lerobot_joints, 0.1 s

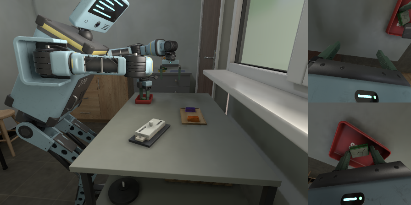R joints 119 -3 -95 87 86 -85 55, 437 101 21, -1 1 -100, 58 -82 -2, 59. L joints 129 29 -89 74 95 -95 -57, 619 184 140, -1 -2 -100, -98 22 0, 110. Torso joints 311. Base. Camera 465 -912 320, 3 95 -31, 100 -4 -2
{"right_j1.pos": 118.9, "right_j2.pos": -2.5, "right_j3.pos": -94.5, "right_j4.pos": 87.1, "right_j5.pos": 86.4, "right_j6.pos": -84.7, "right_j7.pos": 54.6, "right_grip.pos": 54, "left_j1.pos": 129.4, "left_j2.pos": 28.5, "left_j3.pos": -88.7, "left_j4.pos": 73.7, "left_j5.pos": 94.8, "left_j6.pos": -95.1, "left_j7.pos": -57.2, "left_grip.pos": 100, "t1.pos": 310.6, "forward.pos": 0.0, "left.pos": 0.0, "turn_left.pos": 0.0}

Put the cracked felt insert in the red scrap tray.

{"right_j1.pos": 119.3, "right_j2.pos": -2.5, "right_j3.pos": -94.0, "right_j4.pos": 87.3, "right_j5.pos": 86.9, "right_j6.pos": -85.3, "right_j7.pos": 54.7, "right_grip.pos": 54, "left_j1.pos": 129.4, "left_j2.pos": 28.5, "left_j3.pos": -88.7, "left_j4.pos": 73.7, "left_j5.pos": 94.8, "left_j6.pos": -95.1, "left_j7.pos": -57.2, "left_grip.pos": 100, "t1.pos": 310.6, "forward.pos": 0.0, "left.pos": 0.0, "turn_left.pos": 0.0}
